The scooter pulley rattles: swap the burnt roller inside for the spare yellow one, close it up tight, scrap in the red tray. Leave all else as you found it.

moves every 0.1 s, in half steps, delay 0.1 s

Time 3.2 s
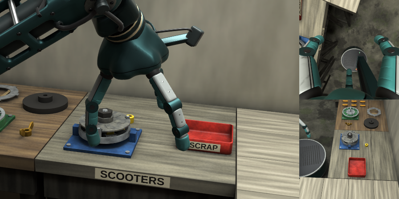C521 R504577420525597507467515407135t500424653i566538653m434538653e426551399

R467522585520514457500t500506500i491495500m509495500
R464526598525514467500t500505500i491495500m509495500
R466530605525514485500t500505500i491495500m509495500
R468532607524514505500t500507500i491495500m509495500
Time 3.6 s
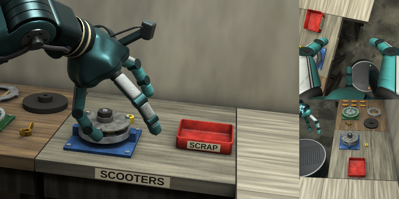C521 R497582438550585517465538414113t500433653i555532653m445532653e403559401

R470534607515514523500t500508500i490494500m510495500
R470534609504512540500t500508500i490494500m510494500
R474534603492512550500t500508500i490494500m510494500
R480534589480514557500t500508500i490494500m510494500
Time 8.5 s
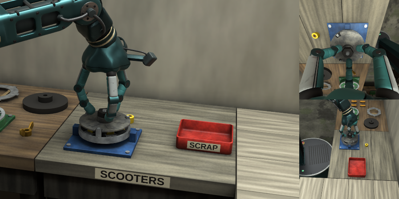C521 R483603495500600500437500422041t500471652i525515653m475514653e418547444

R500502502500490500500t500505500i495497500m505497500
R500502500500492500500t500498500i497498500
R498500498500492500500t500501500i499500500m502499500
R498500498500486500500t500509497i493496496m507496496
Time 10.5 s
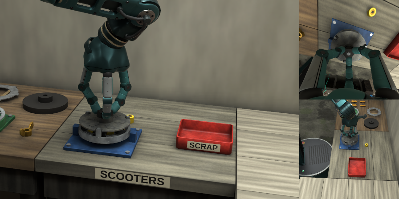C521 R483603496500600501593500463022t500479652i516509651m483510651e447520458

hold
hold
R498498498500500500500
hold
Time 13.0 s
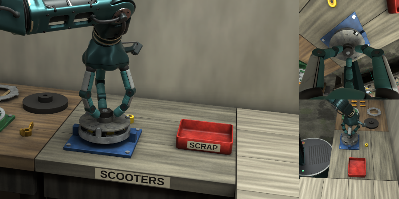C521 R483603495502600490520490403036t500473652i523513652m478513652e431539449

R498500502498524498500
R500500502500504500500
Ri501500500m499501500
hold
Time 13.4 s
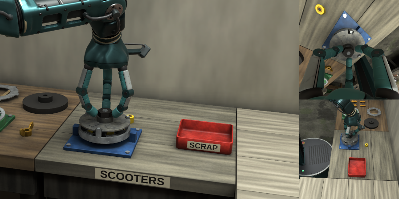C521 R483603496500599488500488401036t500473653i523513653m477513652e428541449

R498500498500500500500
R498500498500504500500
R500502500500508500500
R500504500500508500500
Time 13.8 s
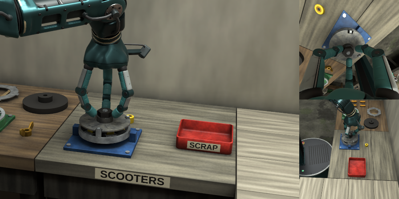C521 R483603495500599488499488401037t500473653i524514653m476514652e428541449

R500504500502510500500
R500502498514514499500
R500500496524516497500
R500498496518510497500
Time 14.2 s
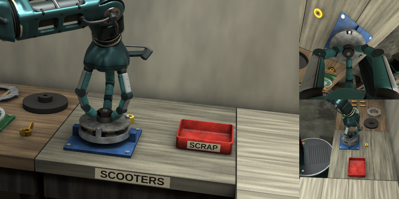C521 R483604496499600494490494401037t500473653i524514653m476514652e426542447

hold
R500500500
hold
hold
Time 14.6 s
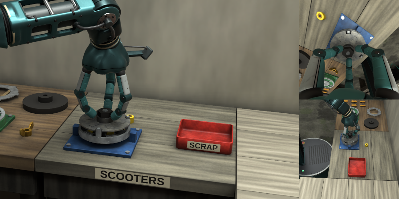C521 R483604495500600500487500401037t500473653i524514653m476514652e424544444

hold
R500498500500496500500t500506500i495497500m504498500
R500498500500492500500
R500500500500492500500t500506500m504498500
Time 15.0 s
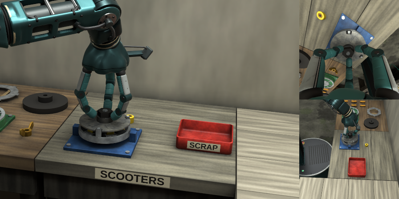C521 R483603495500600500489500401033t500476653i522513653m478513652e424544444

R498502500500492500500t500500499i496498500m504498500
R498502498500492500500t500505498i496498498m504498498
R500500498500490500500t500513494i487493493m512493493
R500498498500486500500t500519492i480489488m519489489
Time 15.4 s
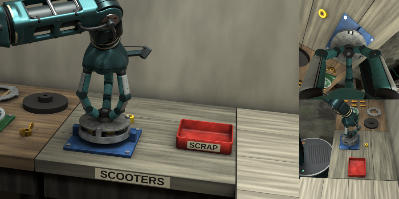C521 R483604495500600500495500400026t500477653i518510652m482510652e425544444

R500498498500478500500t500521489i478487486m521488487
R500498498500466500500t500525487i474485483m525486484
R500498498500452500500t500526486i472484481m526485482
R500498498500434500500t500527484i471483478m528484480
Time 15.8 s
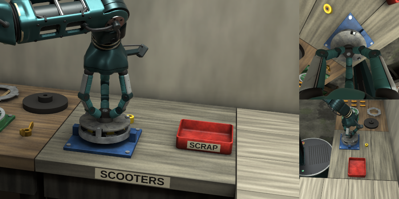C521 R483604496501600500515500401022t500479652i516509651m483510651e427542445

R500498498500420500500
R500498498500414500500t500527485i471483479
R500498498498414502500i470483478
R498496498498420502500t500528484i469482477m529483479
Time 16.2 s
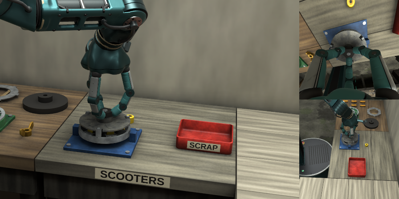C521 R483604496501600500566500425022t500479652i516509651m484509650e436534450

R500498498500428500500
R498498496500446500500
R498496496500472500500
Ri470482478m528484481
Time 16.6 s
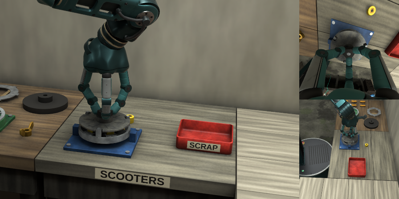C521 R483604496501600501592500462022t500480652i516509651m484509650e446521457

hold
hold
R498496496498504500500t500514494i484490491m515491492
R498494496498508500500t500499500i499500500m501500500
R498494496498510500500i501500500m499500500
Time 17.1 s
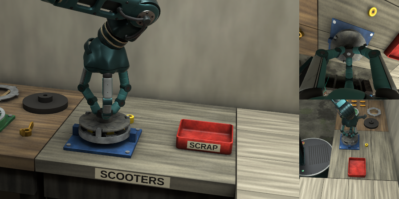C521 R483604496500600501593500462022t500479652i516509651m484509651e447520458

R498494496500512500500t500499500i501501500m499501500
R498496498500510500500t500499499i500500499m498501499
R500498498500510500500t500498500i500500499m498501500
R502500500500514500500t500497500i501500499m498501500
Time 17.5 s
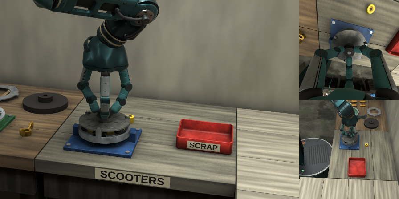C521 R483603495500600500590500456028t500477652i520512653m482510651e445523456

R500500500500522500500i501500499
R498500500500536500500i501500499
R500500500500550500500
R500500500496574496500
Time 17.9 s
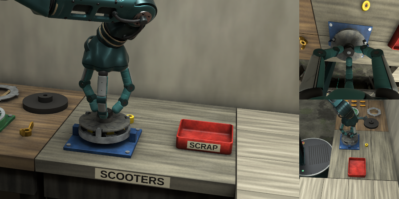C521 R483603495500600500581500441031t500474652i521512651m481511651e442528453

R498500500494594494500
R498500502492604494500
R500500502490608496500t500501499
R500500502488608498500m499501500
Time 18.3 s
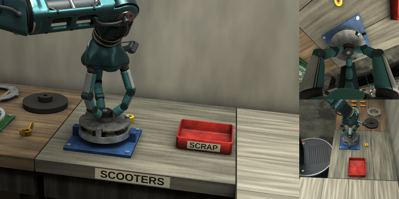C521 R483603495502600495530494405032t500474652i521512651m480511651e431539448

R500500502490608500500i501501501m498501501
R500500502494608502500t500500501
R500500500498600500500
R500500500500562500500
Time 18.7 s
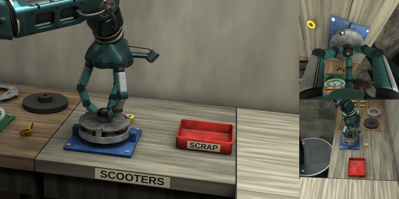C521 R483603495494599489454487412034t500474652i522513652m479512652e425543448

R500500500502524500500m499501500
Rt500499499i501501500
Rm498501500
Rt500499500
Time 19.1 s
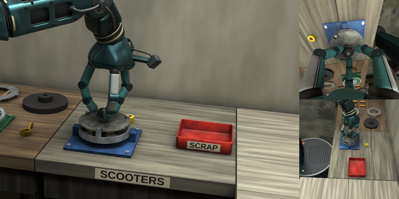C521 R483603495491599492431488429035t500473652i523513652m478513652e423543449

R498500500498500500500
R498502500
R500502500500502500500
R500502500502502498500
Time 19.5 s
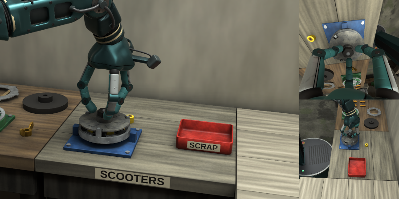C521 R483603495491599491431487429037t500473653i523513652m477513652e423543449

R498502498510502490500
R496502498517500483500
R496500496514500487500
hold
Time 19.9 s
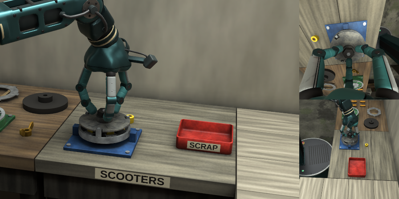C521 R483604495499600499430499429037t500473653i523513652m477513652e419546445

hold
hold
hold
hold
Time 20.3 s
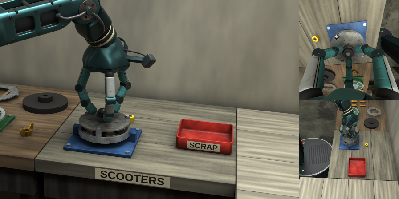C521 R483604495500600500430500429037t500473653i523513652m477513652e417547444

R500500500500496500500t500506500i497498501m503498501
R500500502500492500500
R500500504500492500500i496498500m504498500
R502500504500492500500i495497500m505497500
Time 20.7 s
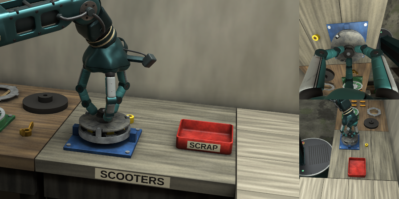C521 R483604496500600500432500427031t500477653i521512653m479512653e418547444

R500500502500492500500t500509496i489494495m511494495
R500498500500490500500t500519491i478487487m522487487
R500498500500486500500t500519491i478487486m523487486
R500498500500478500500t500516492i480488488m520488488
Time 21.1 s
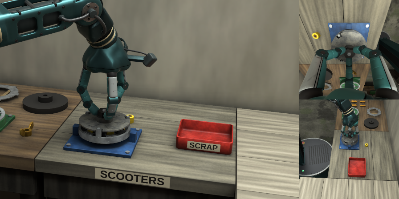C521 R483604496500600499437499422023t500481652i517510652m482510652e418547444

R500496500502464500500
R500496498502450500500t500515493i481489489m519489489
R500498498500428500500
R500498498498406500500t500516492i480489488m520488488
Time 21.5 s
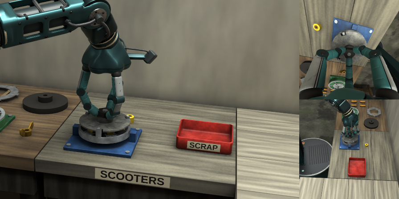C521 R483604496500600500464500407023t500481652i517510652m482510652e420546444

R500498498500394500500t500518491i478487486m523487486
R500498498500392500500t500520489i476486484m525486484
R502496498500392500500t500521489i474485483m526485483
R502496498500394502500
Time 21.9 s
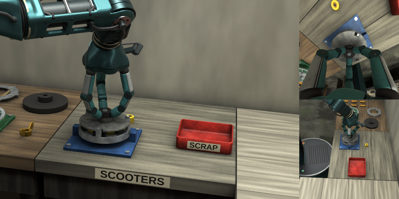C521 R483604496501600500538499407023t500481652i517510651m482510652e431540447

R502496498500408502500
R502496498500424500500
R502496500498434500500
R502496498498454500500i475486484
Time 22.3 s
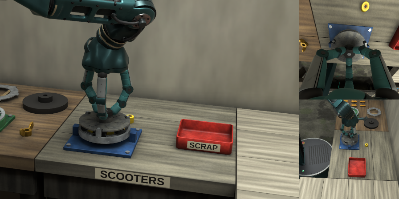C521 R483604496500600501585500448022t500481652i517510651m482510652e443527454

hold
hold
R502496498500502498500t500519491i477487486m523487486
R502496498500506498500t500509496i489494495m511494495
